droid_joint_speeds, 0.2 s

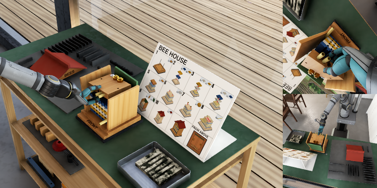R joints 37 27 7 97 76 22 84, 614 -242 169, 100 -4 4, 4 0 -100, 18, tips 10 23 104, 23 52 105, 3 55 105. Torso joints 495. Base. Camera -80 -1334 1131, 51 61 -60, 78 -63 1

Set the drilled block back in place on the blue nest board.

[0.06, -0.02, 0.07, 0.05, 0.13, -0.05, -0.31, 0.96, 0.002, 0.005, -0.006, -0.001, -0.007, -0.002, 0.000, 0.000, 0.000, 0.000, 0.000, 0.000, 0.00]
